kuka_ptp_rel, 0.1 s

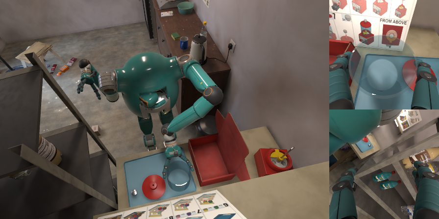R joints -13 5 144 138 147 -115 10, 1 -375 301, 97 5 -23, 22 -47 86, 126, tips 0 -75 146, 12 74 147, -12 74 147. L joints 113 32 -114 109 -144 71 37, 555 20 131, 81 0 -59, 1 -100 1, 126, tips 0 77 144, 12 -77 145, -12 -77 144. Torso joints 472. Base. Camera 849 -73 1132, -58 11 -81, 26 97 -6

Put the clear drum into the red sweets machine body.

L: PTP_REL {A1 0.01, A2 -0.11, A3 0.01, A4 -0.06, A5 0.00, A6 0.17, A7 0.05}
L: GRIP(124.4)
L: SET_thumb({thumb_x 0.0, thumb_y 5.5, thumb_z -1.9})
